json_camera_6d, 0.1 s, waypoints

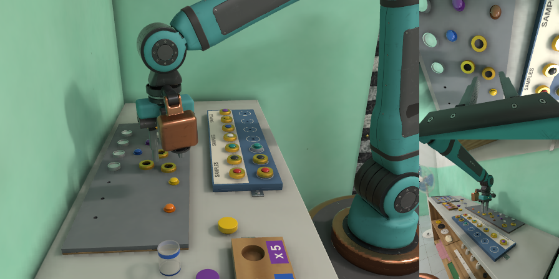R -88 29 808, 2 91 42, 96 -14 26, 43. Camera 414, -2 -91 -42
{"arm": {"position": [-0.088, 0.029, 0.808], "rotation": [-0.290, -0.400, 0.869, 0.957, -0.135, 0.256], "gripper": 0.043}}

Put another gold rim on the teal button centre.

{"arm": {"position": [-0.089, 0.042, 0.815], "rotation": [-0.282, -0.400, 0.872, 0.959, -0.137, 0.248], "gripper": 0.043}}
